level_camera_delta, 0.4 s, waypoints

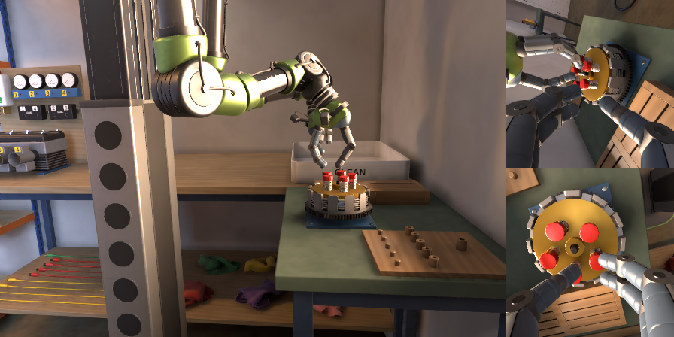R 191 177 903, 0 100 -1, -95 0 31, 20, tips 0 -19 146, 12 18 147, -12 18 147. L 194 151 1031, -2 48 -88, -14 87 48, 20, tips 0 19 146, 12 -18 146, -12 -18 147. Base. Camera 1167, -1 20 98, 100 3 0

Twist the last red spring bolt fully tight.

R492515504500468499501t500500500i500500500m500500500 L501500500500500500501t500500500i500500500m500500500 B500500500
